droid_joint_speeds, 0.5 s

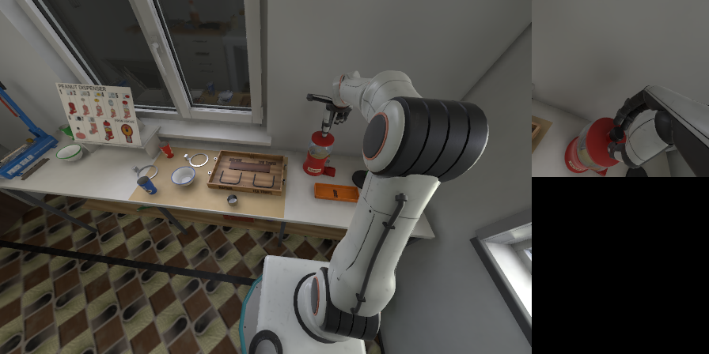R joints 3 20 92 -22 38 8, 746 -42 1059, -1 -1 -100, 97 -22 -1, 37, tips 21 37 177, 33 95 178, 9 95 178, -14 57 93, -30 55 84. Torso joints 529. Base. Camera 17 165 1589, 61 7 -79, 11 -99 0

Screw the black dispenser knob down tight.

[0.20, 0.09, -0.12, 1.05, 0.19, -1.82, 0.73, 0.000, 0.000, 0.000, 0.000, 0.000, 0.000, 0.000, 0.000, 0.000, 0.000, 0.000, 0.000, 0.000, 0.000, 0.000, 0.000, 0.000, 0.000, 0.000]
